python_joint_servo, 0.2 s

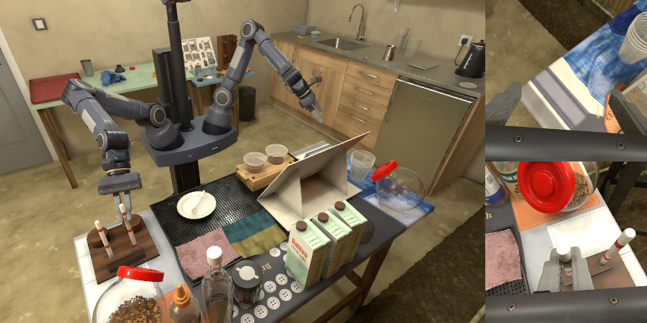R joints 57 38 60 81 104 -44 35, 625 -462 191, 65 -19 -74, -29 -96 0, 11. L joints 40 7 24 107 110 -37 70, 476 471 207, 47 47 -74, 70 -71 0, 104. Torso joints 459. Base. Camera 1276 -491 782, -68 45 -58, 55 84 0
right.servo_j([0.997, 0.656, 1.051, 1.420, 1.818, -0.760, 0.611])
right.gripper.move(0.011)
left.servo_j([0.700, 0.124, 0.426, 1.870, 1.920, -0.649, 1.221])
left.gripper.move(0.104)
torso.move(0.459)
base.move(0.000, 0.000, 0.000)

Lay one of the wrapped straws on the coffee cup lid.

right.servo_j([0.990, 0.631, 1.081, 1.380, 1.871, -0.811, 0.561])
right.gripper.move(0.008)
